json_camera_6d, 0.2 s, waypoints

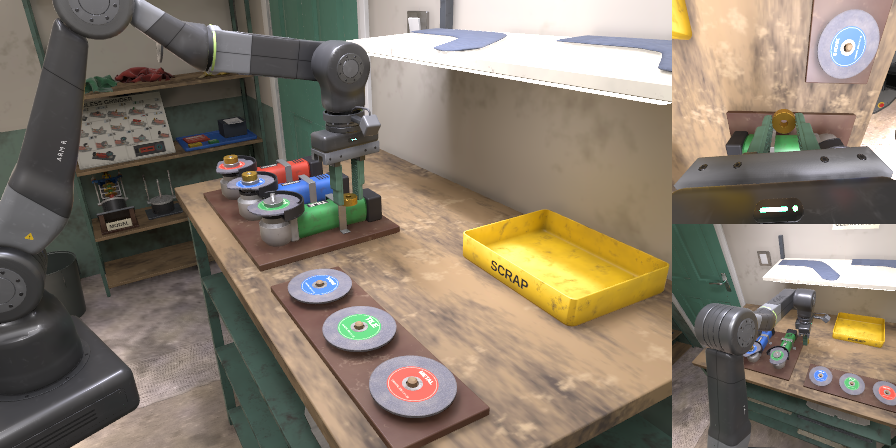R 22 -52 943, 6 91 42, -84 27 -47, 30. Base. Camera 474, -7 -91 -42
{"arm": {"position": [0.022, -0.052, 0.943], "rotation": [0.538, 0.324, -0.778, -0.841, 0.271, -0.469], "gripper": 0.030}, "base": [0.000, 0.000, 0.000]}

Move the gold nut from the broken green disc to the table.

{"arm": {"position": [0.033, -0.011, 0.958], "rotation": [0.447, 0.344, -0.826, -0.892, 0.237, -0.384], "gripper": 0.001}, "base": [0.000, 0.000, 0.000]}
